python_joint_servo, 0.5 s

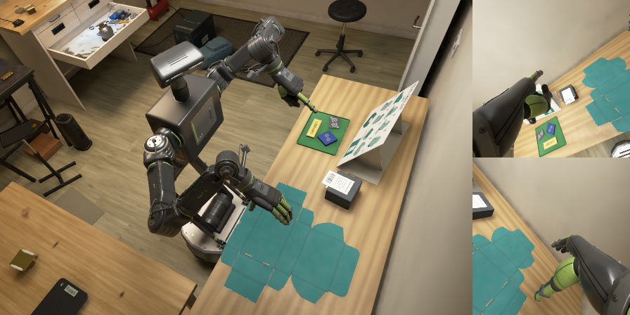R joints 94 51 -53 96 69 -97 22, 534 -288 1241, 9 -14 -99, 98 20 7, 96, tips 15 -12 123, 21 106 124, 4 106 125, -13 107 122, -28 104 102. L joints 135 23 -86 88 97 -97 65, 448 56 1344, 0 0 -100, -100 0 0, 0, tips 28 -83 88, 27 -145 96, 5 -40 64, -10 -38 58, -15 -28 81. Torso joints 456. Base. Camera 751 -705 2138, -36 49 -79, 87 47 -11
right.servo_j([1.648, 0.886, -0.932, 1.680, 1.198, -1.701, 0.392])
right.gripper.move(0.096)
right.move_thumb(0.015, -0.012, 0.123)
right.move_index(0.021, 0.106, 0.124)
right.move_middle(0.004, 0.106, 0.125)
right.move_ring(-0.013, 0.107, 0.122)
right.move_little(-0.028, 0.104, 0.102)
left.servo_j([2.353, 0.409, -1.508, 1.537, 1.692, -1.692, 1.138])
left.gripper.move(0.000)
left.move_thumb(0.028, -0.083, 0.088)
left.move_index(0.027, -0.145, 0.096)
left.move_middle(0.005, -0.040, 0.064)
left.move_ring(-0.010, -0.038, 0.058)
left.move_little(-0.015, -0.028, 0.081)
torso.move(0.456)
base.move(0.000, 0.000, 0.000)

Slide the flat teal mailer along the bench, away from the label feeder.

right.servo_j([1.219, 0.796, -0.588, 1.701, 0.954, -1.668, 0.346])
left.servo_j([2.352, 0.412, -1.509, 1.544, 1.692, -1.689, 1.143])
left.move_index(0.027, -0.144, 0.096)
left.move_middle(0.005, -0.039, 0.064)
left.move_ring(-0.009, -0.038, 0.058)
left.move_little(-0.016, -0.028, 0.073)
torso.move(0.458)
